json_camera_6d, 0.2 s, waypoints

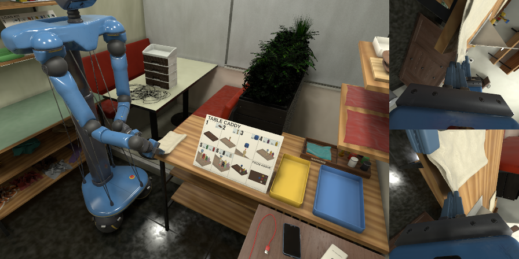R -193 132 1344, 46 28 84, 43 -90 7, 2. L -289 107 1382, 80 58 -15, 51 -79 -33, 2. Base. Camera 915, 2 -83 -56
{"right": {"position": [-0.193, 0.132, 1.344], "rotation": [-0.780, -0.331, 0.532, 0.430, -0.900, 0.071], "gripper": 0.002}, "left": {"position": [-0.289, 0.107, 1.382], "rotation": [0.314, -0.190, 0.930, 0.507, -0.795, -0.333], "gripper": 0.002}, "base": [0.000, 0.000, 0.000]}

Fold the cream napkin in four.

{"right": {"position": [-0.188, 0.118, 1.343], "rotation": [-0.787, -0.313, 0.532, 0.442, -0.887, 0.133], "gripper": 0.000}, "left": {"position": [-0.287, 0.097, 1.381], "rotation": [0.246, -0.069, 0.967, 0.534, -0.823, -0.194], "gripper": 0.000}, "base": [0.000, 0.000, 0.000]}
